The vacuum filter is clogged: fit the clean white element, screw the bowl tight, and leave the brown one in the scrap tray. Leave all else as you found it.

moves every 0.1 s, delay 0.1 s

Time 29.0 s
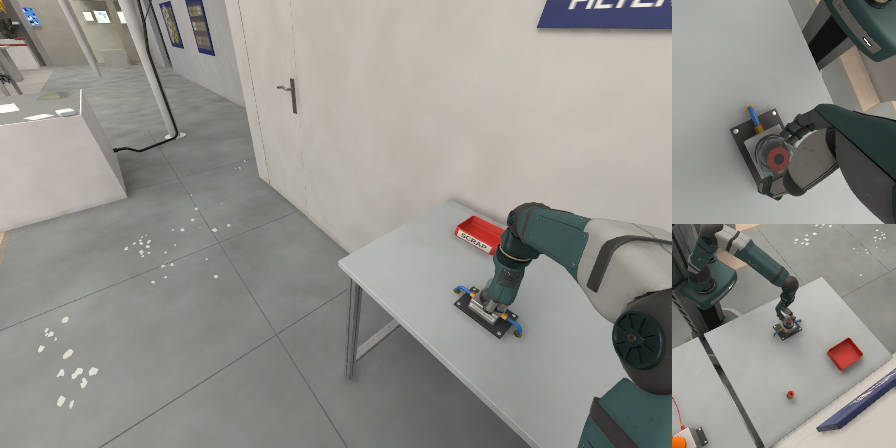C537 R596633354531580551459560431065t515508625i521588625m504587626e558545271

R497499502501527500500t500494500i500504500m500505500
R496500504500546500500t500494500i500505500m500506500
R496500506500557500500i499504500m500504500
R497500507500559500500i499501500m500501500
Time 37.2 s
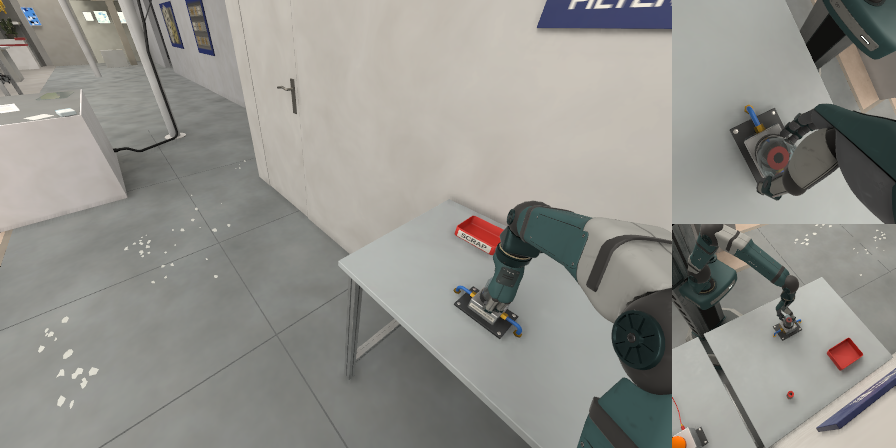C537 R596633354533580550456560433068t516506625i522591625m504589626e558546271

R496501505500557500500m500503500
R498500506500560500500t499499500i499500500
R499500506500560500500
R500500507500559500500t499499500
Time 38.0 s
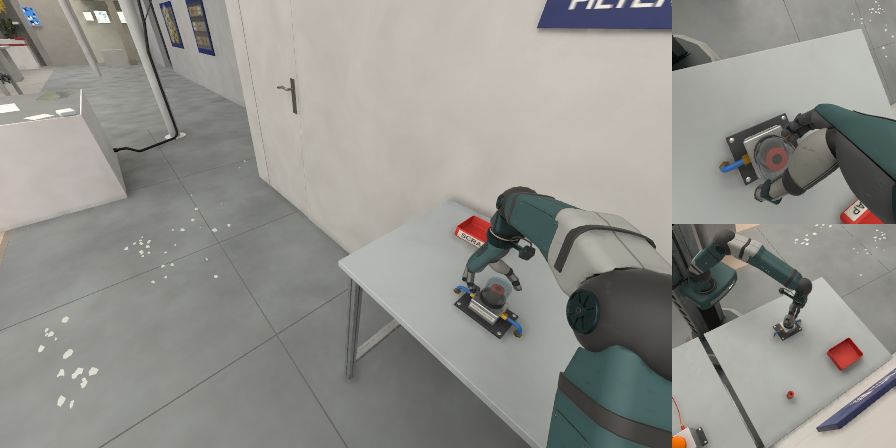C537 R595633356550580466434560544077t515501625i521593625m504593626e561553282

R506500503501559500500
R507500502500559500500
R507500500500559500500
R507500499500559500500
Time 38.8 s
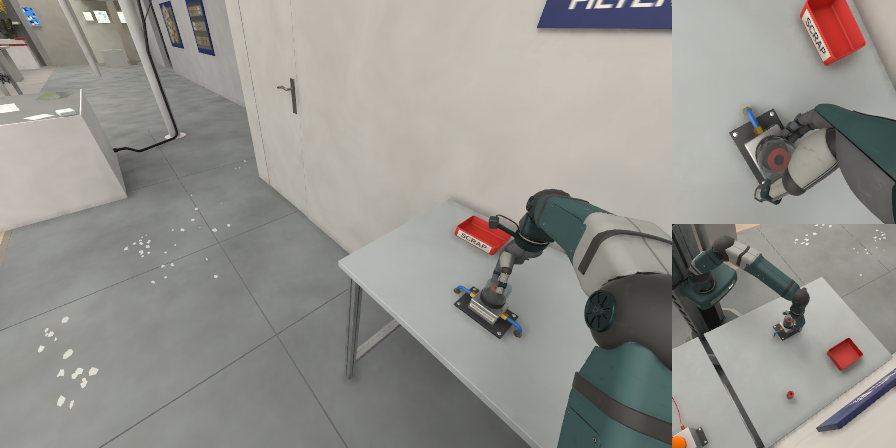C537 R597633356460580455552560560077t515501625i521593625m504593626e567555281

R503499494500560500500
R501499493500560500500
R500500493500559500500
R498500494500559500500
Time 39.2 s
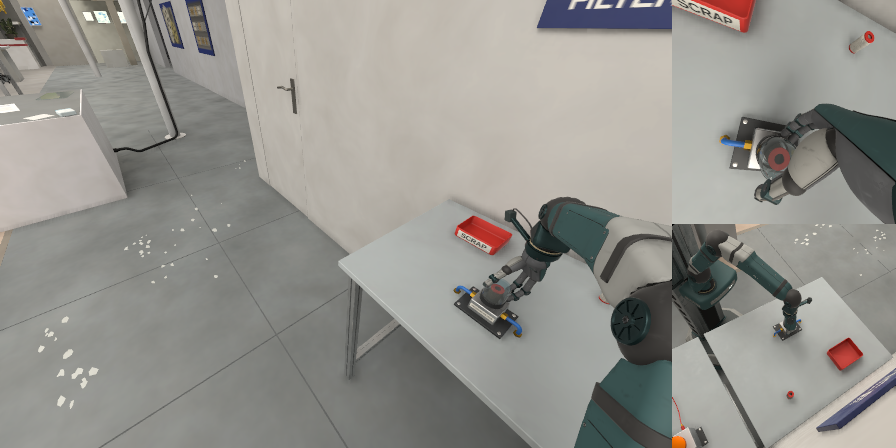C537 R597633355440580500580560500077t515501625i521593625m504593626e566550275

R497500494500559500500
R496500495500559500500
R495500496500559500500
R494500497500559500500
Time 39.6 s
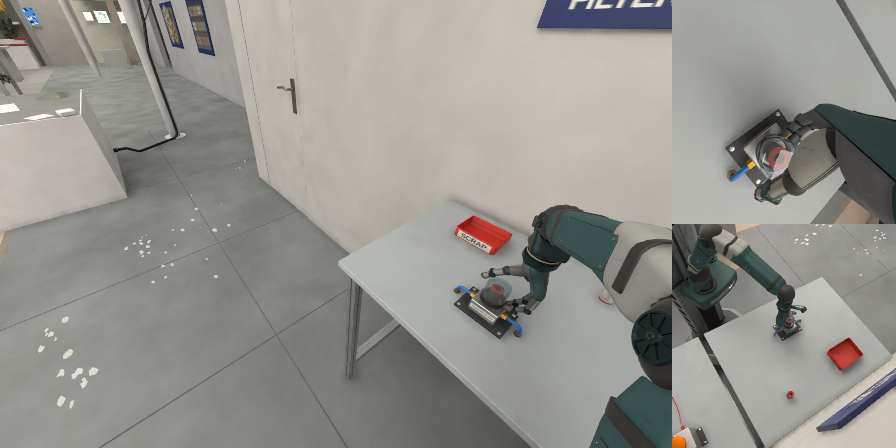C537 R597633354460580545553560441077t515501625i521593625m504593626e562546270

R493501498500560500500
R493502499499556500500
R496502500499536500500
R499502500500514500500
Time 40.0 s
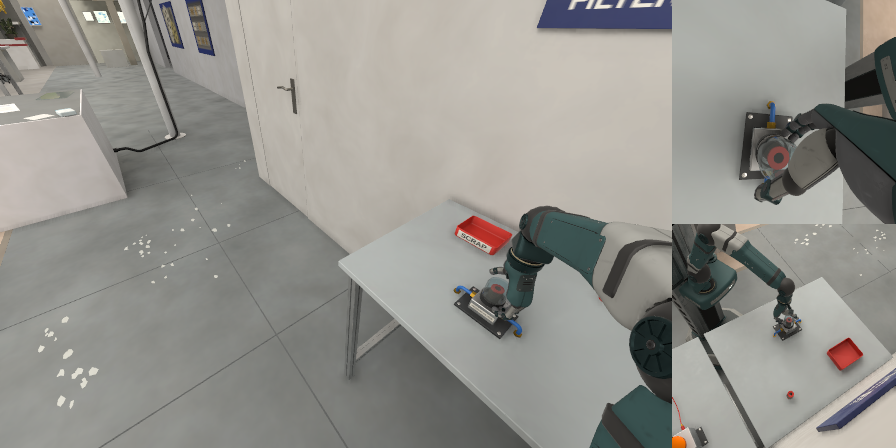C537 R596633354506580560492560421077t515501625i521593625m504593626e559545269

R501500500
hold
Rt500503500i500495500m500495500
hold
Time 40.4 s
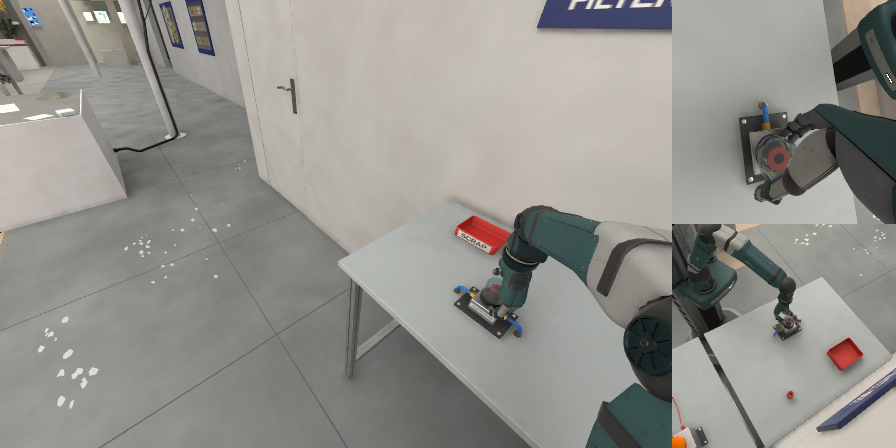C537 R596633354514580559482560422077t515501625i521593625m504593626e559545269

Ri500495500
R500500500t500503499i500501500m500495499
Ri500501500
Rt500503500m500501500
Rt500505500m500501500
Rt500506500
Rt500501500i500498500m500499500
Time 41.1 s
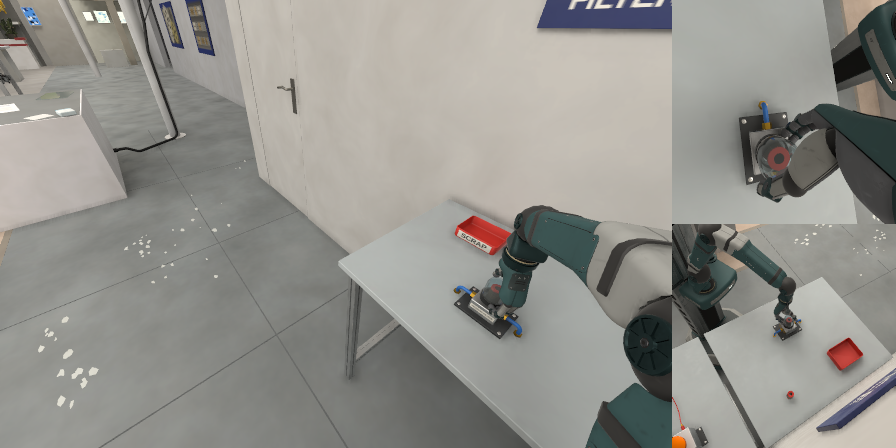C537 R596633354513580559483560422068t515507624i521591625m504589625e559545269

Rt500504500i500495500m500497500
Rt500508500i500492501m500496500
Rt500511500m500496500
R500500500500497500500t500512500i500492501m500495500
R503500500500479500500i500493500
R505500500500460500500
R507500501500449500500
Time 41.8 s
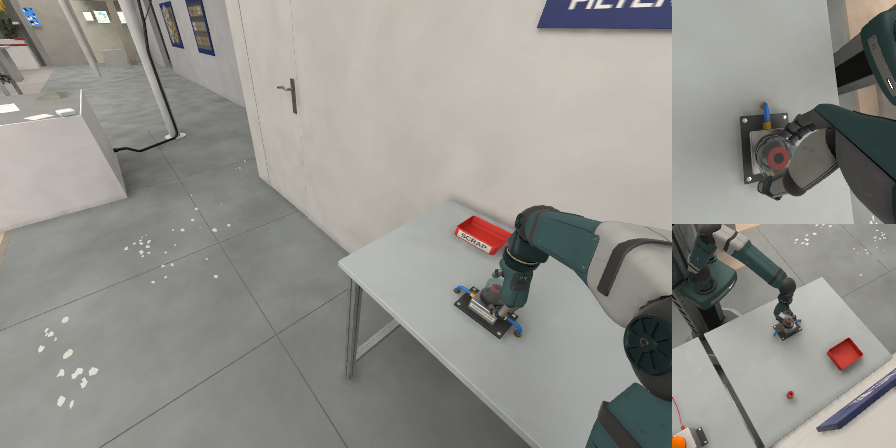C537 R596633354507580560491560420066t516508625i521589626m504588626e559545269

R506500503501447500500
R506500504501446500500
R505500505501446500500
R504500506501447500500
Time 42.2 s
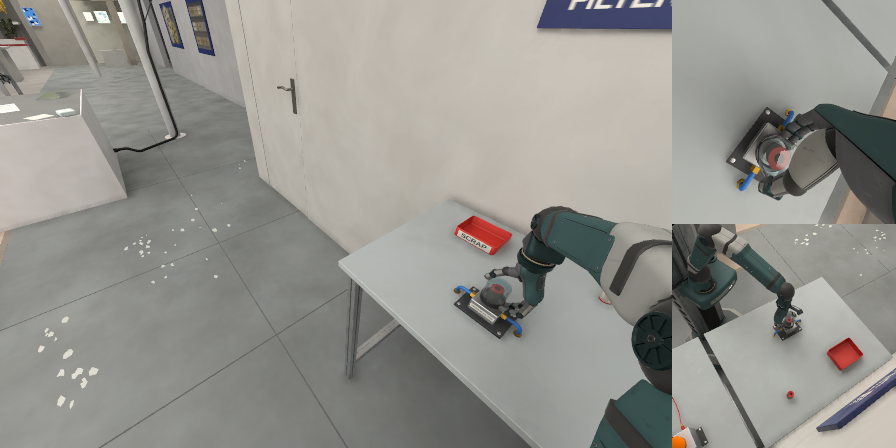C537 R597633354464580548547560435065t515508625i521589625m503588626e562546270

R503500506501447500500
R502501506501447500500
R500501507501447500500
R499500507501447500500
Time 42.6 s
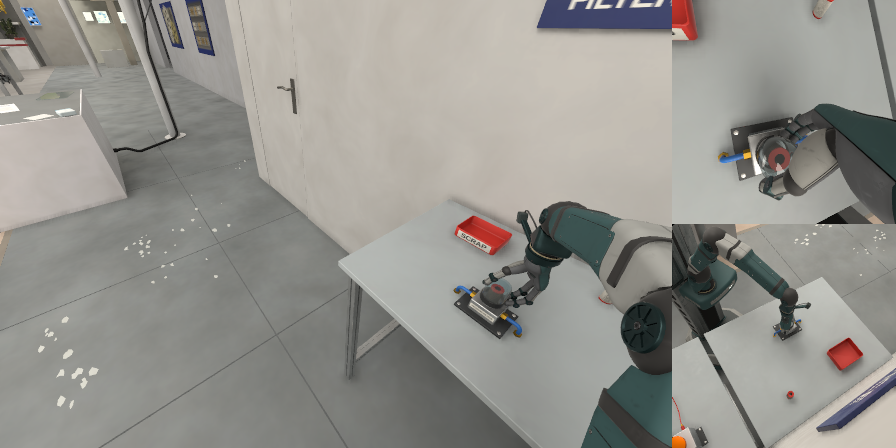C537 R597633355441580511578560485065t514509625i521589625m503588626e565549274

R498500507500448500500
R497501506500454500500t503510499m501495499
R497501504500463500500
R498501502500478500500
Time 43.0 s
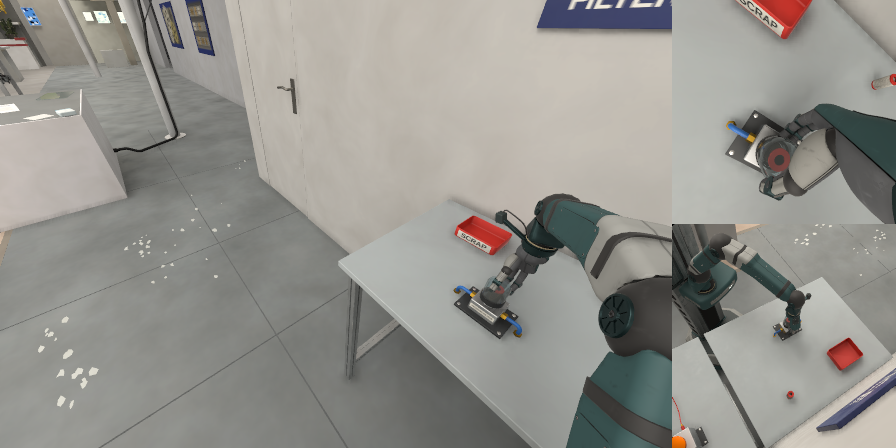C537 R597633356448580469569560541064t514508624i521588626m503588626e567553280

hold
hold
hold
R499500500t501505500i500497500m500498500
R499499500t499500500i499500500m499500500
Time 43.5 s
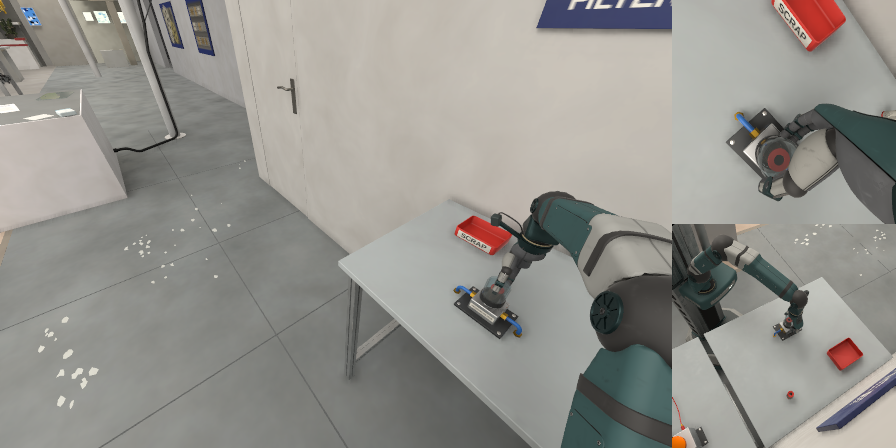C537 R597633356455580459559560553064t515508624i521588626m503587625e568554281

Rt500498500i500502500m500502500
R500498500502501499500t500496500i500504500m500505500
R500498498508505496500t501496500i500504500
R499498496516509493500t500495500i500502500
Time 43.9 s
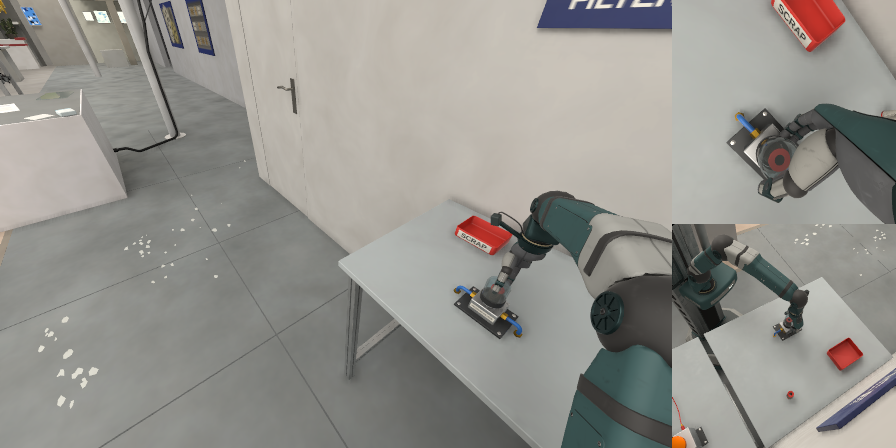C537 R597633356455580460560560553069t515506624i521590625m503589625e567554280

R499498494524514491500i500499500
R499498494530517491500t500498500i500499500m501500500
R499499493532518492500
R499500492533519494500
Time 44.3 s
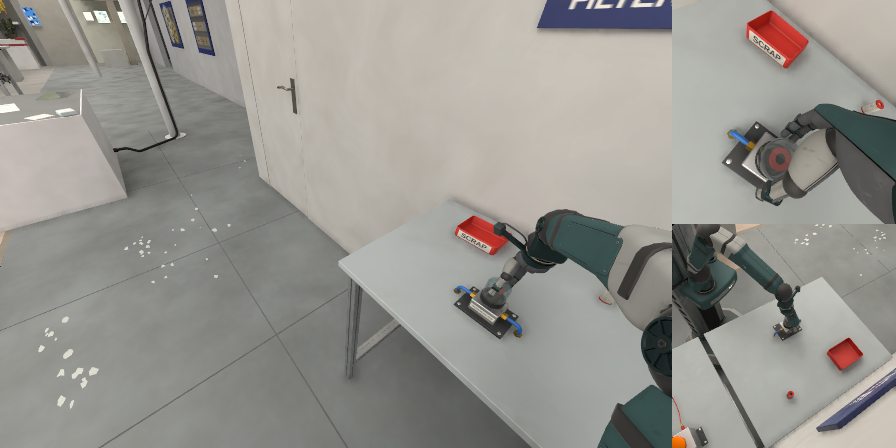C537 R597633356462592494575535556075t515501624i521592625m503592625e560543265

R499502493533519498500
R499503493534519501500
R499504494533518503500
R500504495532516505500
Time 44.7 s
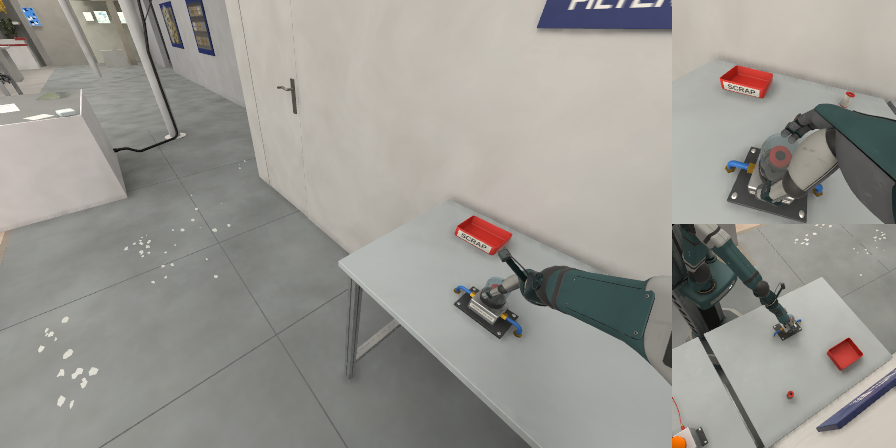C537 R597633355472584546590507542076t515501624i521592625m504592625e553538252

R500504496526512506500
R500503498519508505500
R500502499510504503500
hold
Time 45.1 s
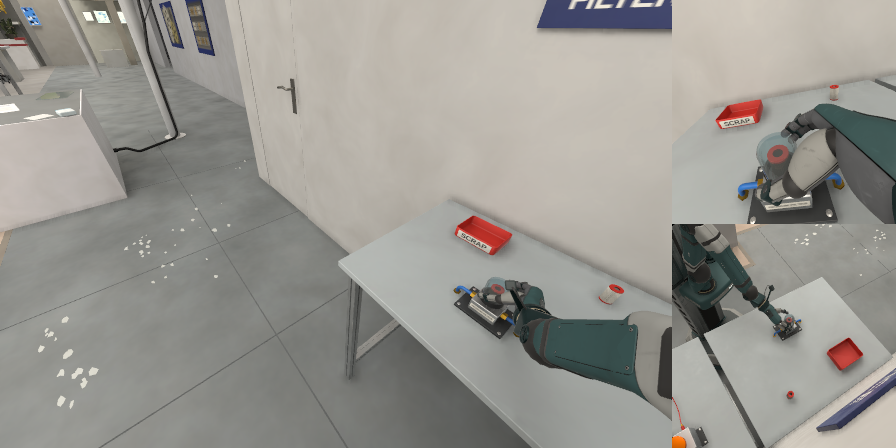C537 R597633354478560577596500527076t515501624i521592625m504592625e554538253

hold
hold
Rt500507500i500495500m500495500
hold
Rt500506500m500495500
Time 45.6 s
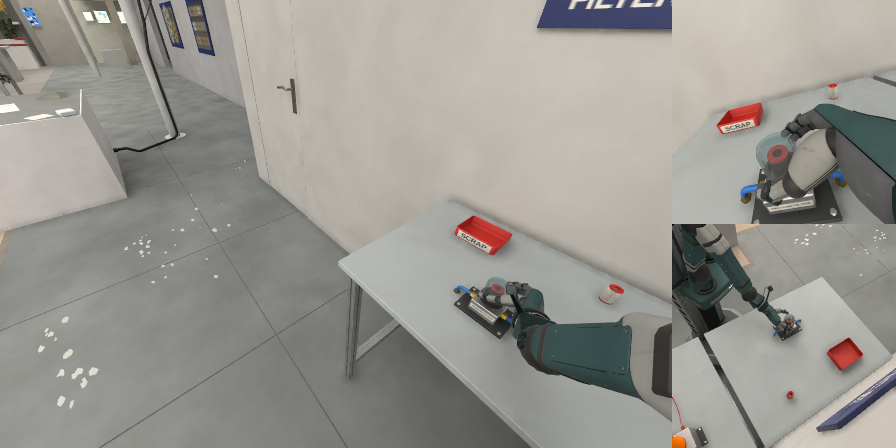C537 R597634354479557579597500526073t515502624i521591625m504591625e554538253

Rt500506500i500496500m500495500
Rt500505500i500495500m500495500
Rt500505500m500495500
Rt500504500i500495500m500495500
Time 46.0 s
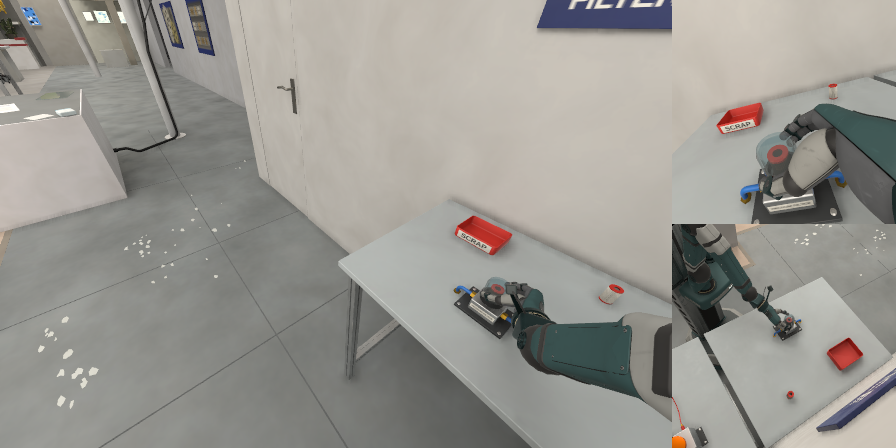C537 R597634354479557579597500526059t515511624i521584625m504584625e554538253

Rt500504500i500495500m500495500
Rt500504500i500495500m500495500
Rt500499500i501500500m500499500
Rt500504500i500498500m500499500
Rt500508499i500496499m500498499
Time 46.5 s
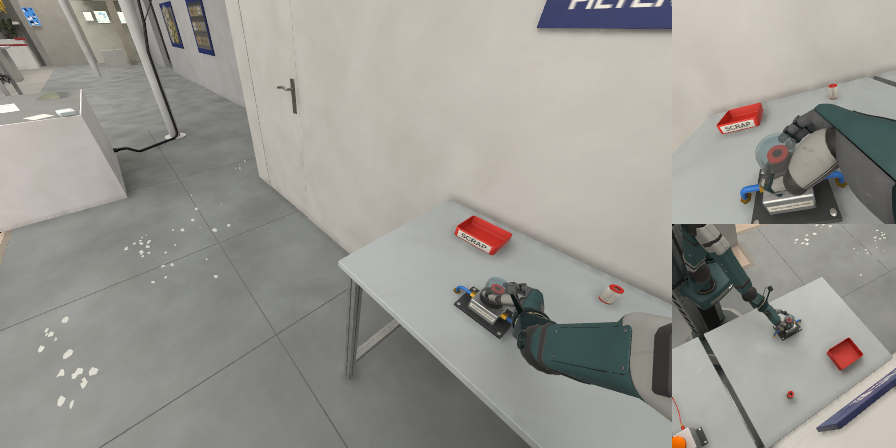C537 R597634354479557579597500526052t515513624i521580626m504580626e554538253

Rt501511499i500493499m500496499
hold
R500495500t501511499i500493499m500495499
R500488501498499499500
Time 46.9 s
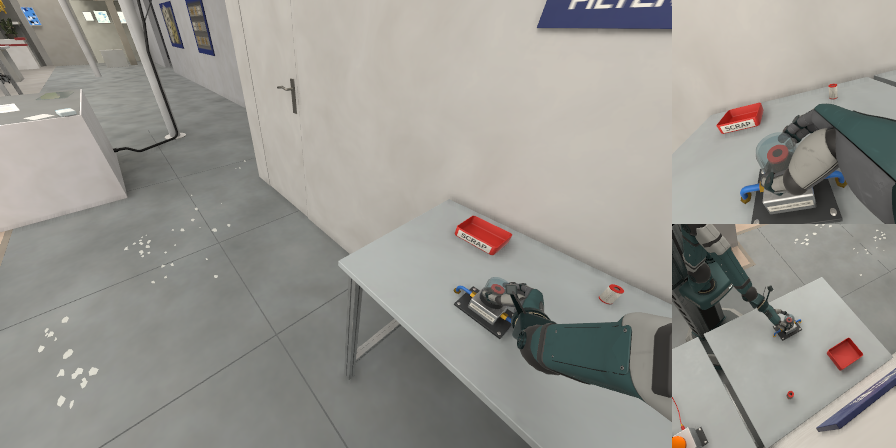C537 R597634354479557579597500526050t515515624i521579625m504580625e554538253

R500477501497499499500
R500466500
R507460499499501500500
R520461499500504500500
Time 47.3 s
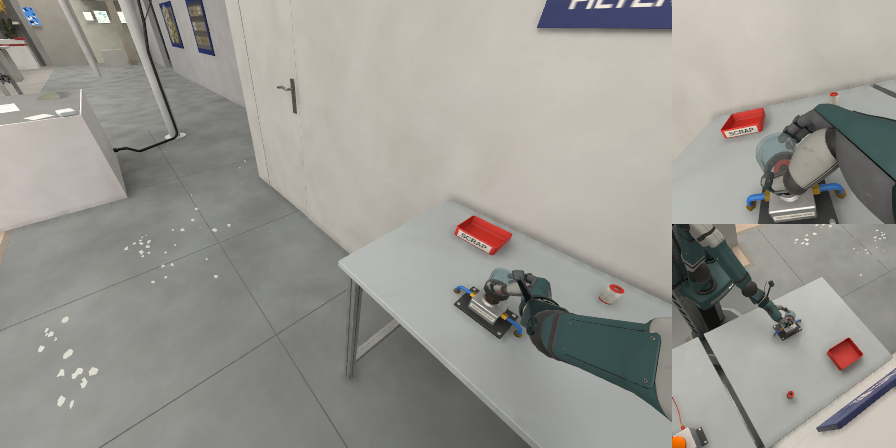C537 R597623354478559578596500527049t515514624i521578625m504579625e551537247

R534473499500506500500
R545489499500508500500
R551502498500509500500
R552509497500509500500
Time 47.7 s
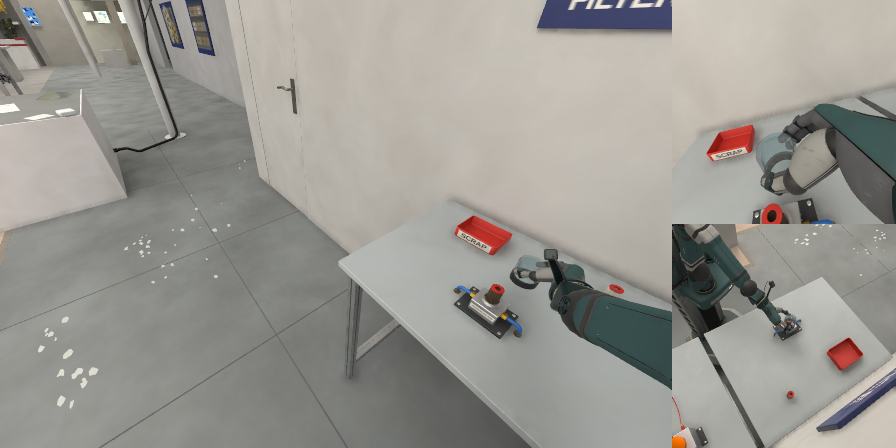C537 R611614354486560579598500517049t515514624i521578625m504579625e550536243

R548519497500508499500
R541531497500507499500
R529542497500505500500
R515549498
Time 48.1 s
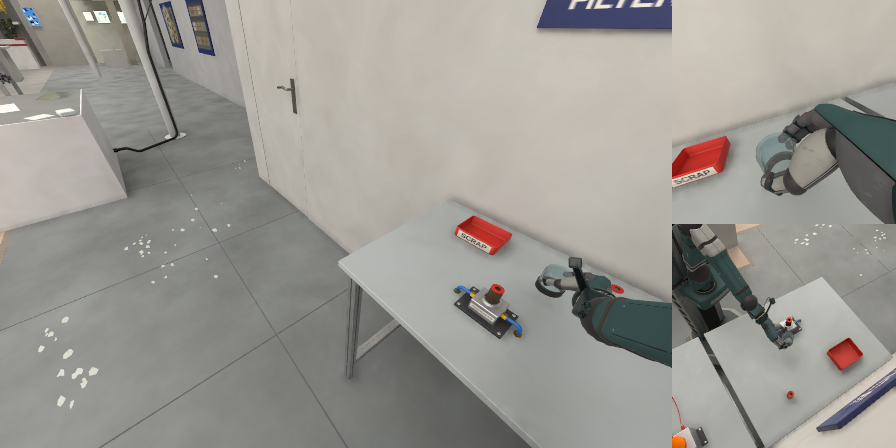C537 R629624353494560580600500507049t515514624i521578625m504579625e559539252

R506548498
R502540499
R501530498
R500523499
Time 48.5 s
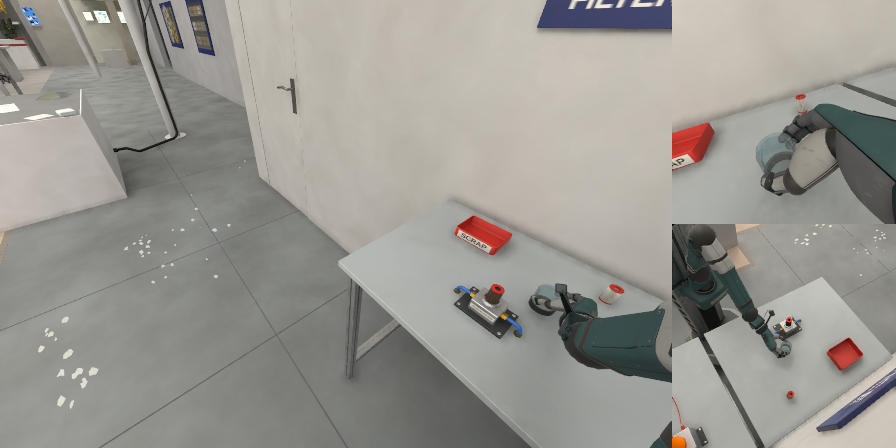C537 R631641353495560580600500506049t515514624i521578625m504579625e568544262

R500515499
R500507500
hold
R500501500500500500500
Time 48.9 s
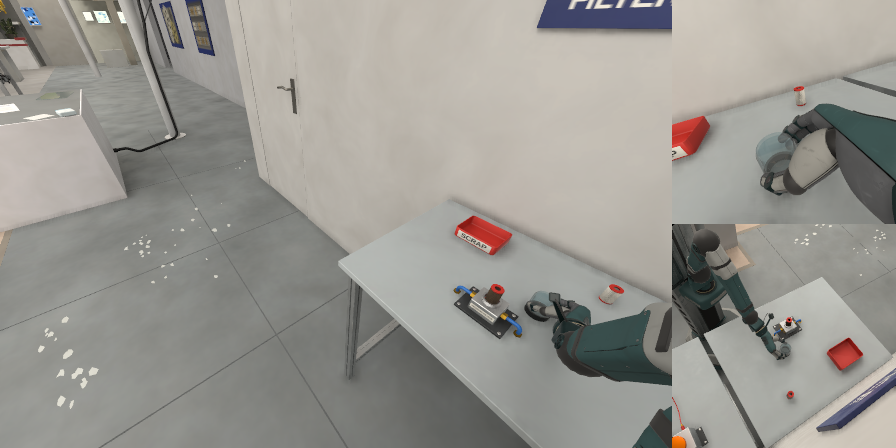C537 R631646352495560580600500506049t516514624i521578625m504579625e572547266

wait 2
R500500500t500506500i500497500m500498500
R500499500t499500500i499500500m500499500
Rt500498500i500502500m500502500
R500496499t500496500i500504500m500504500
R500485496t500492500i500509500m500509500
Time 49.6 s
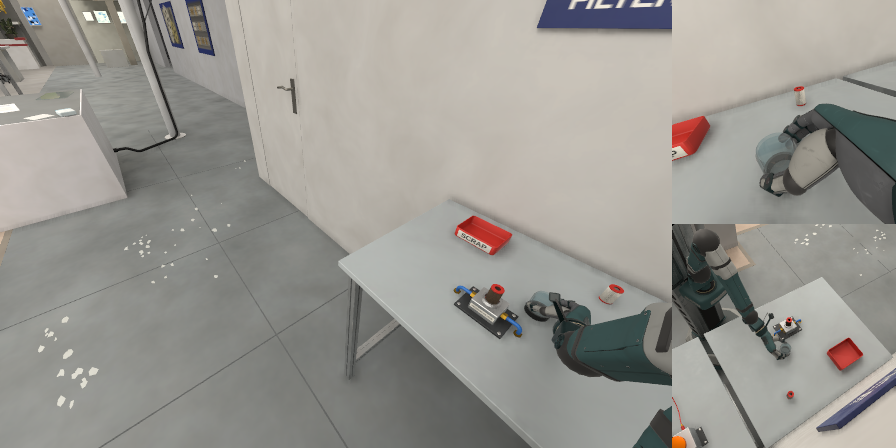C537 R631646352495560580600500506053t516512624i521580625m504580625e571547266

R501471492500501500500i500508500
R501459489501502500500i500505500
R498453487
R488454487500500500500
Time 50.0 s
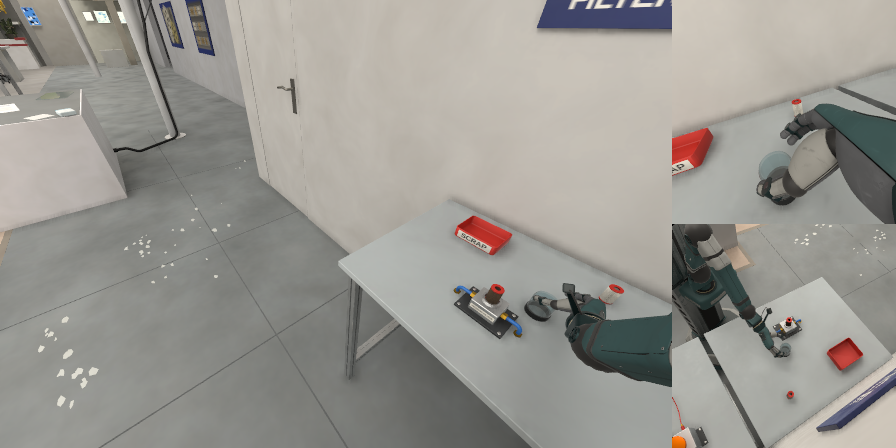C537 R631634349497559581600500504068t516505624i521588625m504588625e566543259

R475461489500497500500
R462477494500495500500
R453492499501492500500
R449501502501491500500
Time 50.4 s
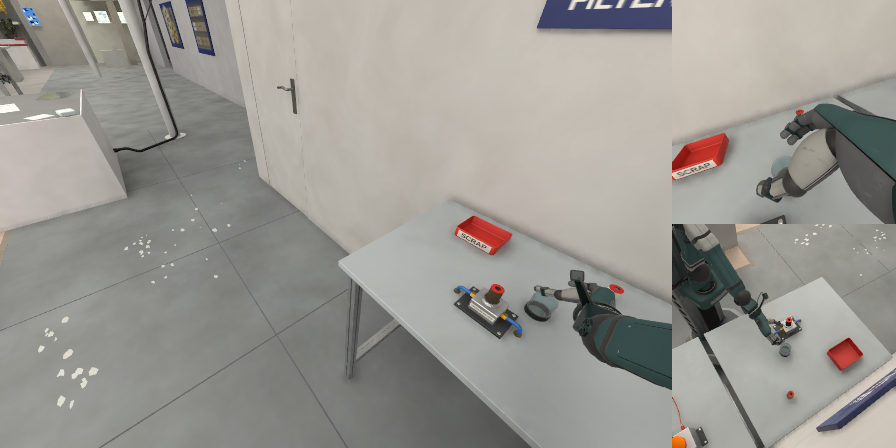C537 R620621345493559581600500509068t516505624i521588625m504589625e554537246

R450503502501491501500
R459503502501492501500
R470503503501494500500
R482502503500496500500
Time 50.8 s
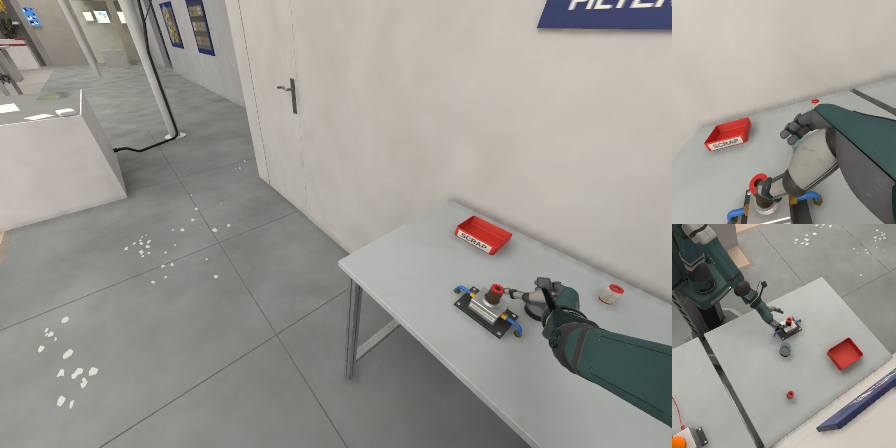C537 R602621346484558580598500519069t516505624i521588625m504589625e548536240

hold
hold
hold
hold
hold
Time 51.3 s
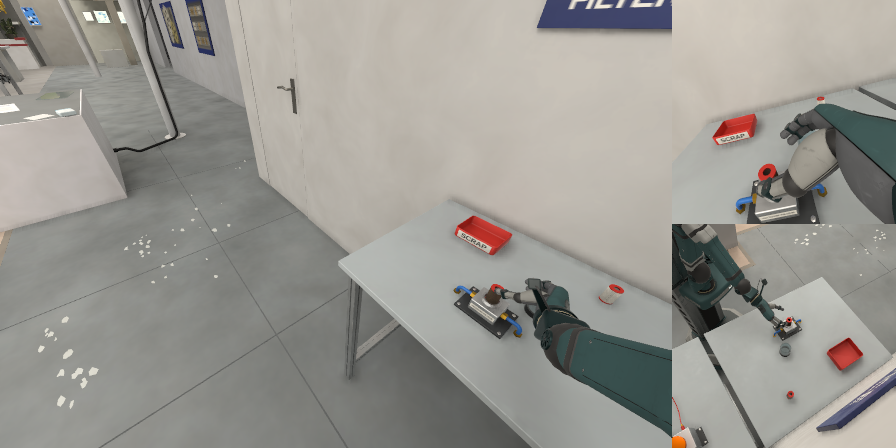C537 R599622346482558580598500522069t516505624i521588625m504589625e547536239

R499509505500499500500t499512500i500488500m500488500
R497518510
R496524514500498500500t500502500i500499500m500500499
R496524514500498500500t500506500i500497500m500500499
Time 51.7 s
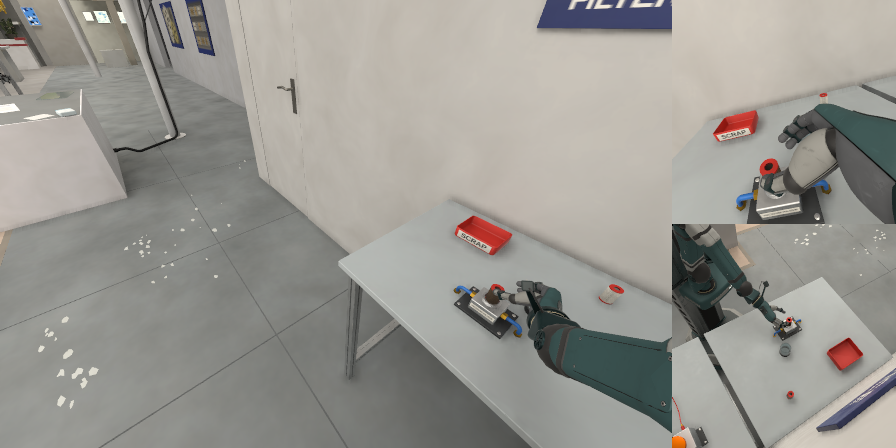C537 R598626349481558579597500523049t515514625i521578625m504579625e549536243

R496522513500498500500t500499500i500499500m500499500
R497518511t500505500i500494500m500494500
R498510506500499500500t501507499i500494499m500494500
Rt500501500i500499500m500501500
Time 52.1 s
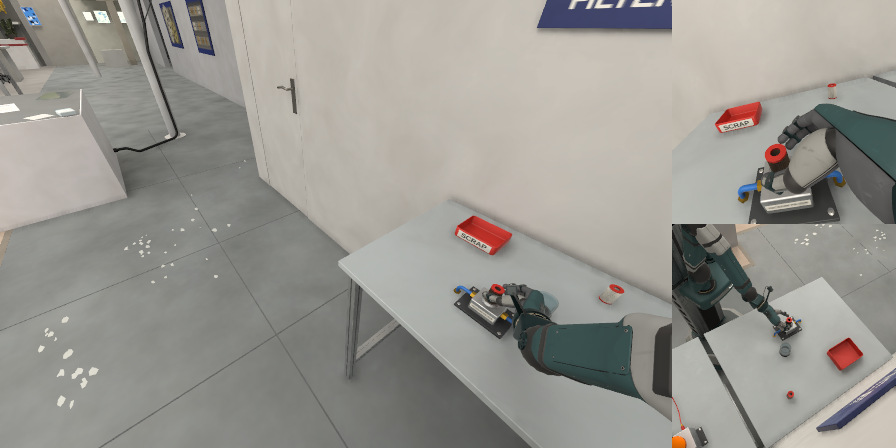C537 R597635354479558579597500526046t515516625i521576625m504578625e554538253

R500500500t500505499i500497500m500499500
Rt500498500i500502500
Rt500504500i500496500m500496500
Ri500496500m500496500
